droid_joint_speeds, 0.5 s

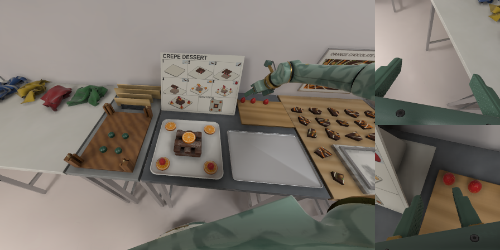R joints 98 63 -117 70 -87 40 -16, 603 -493 118, 55 9 -83, 15 -99 -1, 45. L joints 118 129 -75 127 101 -100 -119, 240 641 372, 58 50 -65, 65 -76 -1, 102. Torso joints 379. Base. Head -15 50. Camera 127 -20 551, 62 -17 -77, -26 -97 0

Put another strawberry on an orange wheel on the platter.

[-0.16, -0.08, 0.13, -0.29, 0.27, 0.03, -0.40, 0.60, 0.00, 0.00, 0.00, 0.00, 0.00, 0.00, 0.00, 0.07, 0.000, 0.000, 0.000, 0.000, 0.00, 0.00]
